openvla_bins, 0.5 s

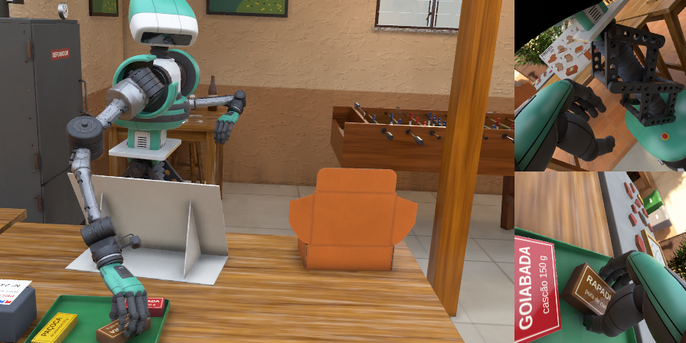R -287 341 1229, -10 99 0, 83 8 -56, 51, tips 14 11 124, 21 76 125, 4 77 125, -13 77 122, -27 73 109. L -154 -129 2356, -15 99 1, 36 4 93, 38, tips 15 -21 124, 21 -73 126, 4 -74 125, -13 -74 122, -27 -76 110. Base. Camera 1461, 4 -96 -26

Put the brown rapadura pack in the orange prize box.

141 61 117 128 127 126 95 128 128 128 128 128 128 128 128 128 128 128 128 128 128 128 128 128 128 128 128 128 101 128 128 128 128 128 128 128 128 128 128 128 128 128 128 128 128 128 128
